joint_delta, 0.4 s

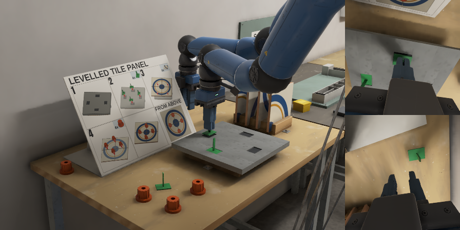R joints 16 30 58 0 -88 -79, 591 -359 66, 0 0 -100, 89 -45 0, 28. L joints -46 28 64 0 -92 26, 440 -160 80, -1 0 -100, -34 -94 0, 2. Torso joints 818. Base. Camera 55 1053 579, 37 -86 -34, -92 -39 0

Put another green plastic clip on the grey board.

L501499488502517504498 B500500500
